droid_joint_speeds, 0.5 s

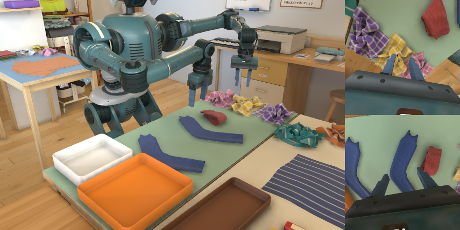R joints 81 10 -80 97 -91 100 -101, 374 30 128, -12 0 -99, -13 99 2, 76. L joints 108 63 -109 112 97 -85 -19, 419 292 140, -1 0 -100, -91 -41 1, 36. Torso joints 297. Base. Camera 1040 -816 565, -62 66 -42, 73 69 -1

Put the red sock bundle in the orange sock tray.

[-0.03, -0.32, 0.01, -0.58, 0.09, -0.02, 0.17, 0.24, 0.00, 0.00, 0.00, 0.00, 0.00, 0.00, 0.00, 0.67, 0.000, 0.000, 0.000, 0.000]
